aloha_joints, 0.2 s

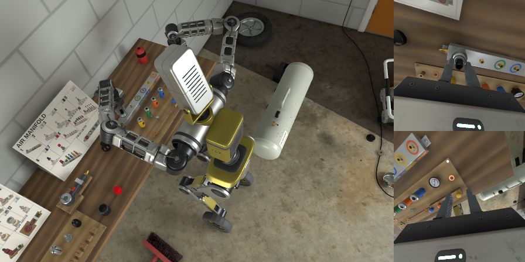R joints 137 73 -125 113 -74 95 -124, 370 -346 958, 0 0 -100, -33 -94 0, 33. L joints 107 6 -112 63 114 -80 51, 531 27 898, 0 0 -100, 0 -100 0, 27. Torso joints 315. Base. Camera -395 591 2234, 32 -40 -86, -88 -46 -12
[1.862, 0.113, -1.961, 1.101, 1.992, -1.400, 0.897, 0.24, 2.393, 1.274, -2.178, 1.973, -1.296, 1.656, -2.160, 0.30, 0.315, 0.000, 0.000, 0.000]

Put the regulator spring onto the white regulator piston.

[1.869, 0.113, -1.956, 1.100, 1.995, -1.409, 0.897, 0.24, 2.393, 1.274, -2.178, 1.974, -1.296, 1.656, -2.160, 0.30, 0.315, 0.000, 0.000, 0.000]
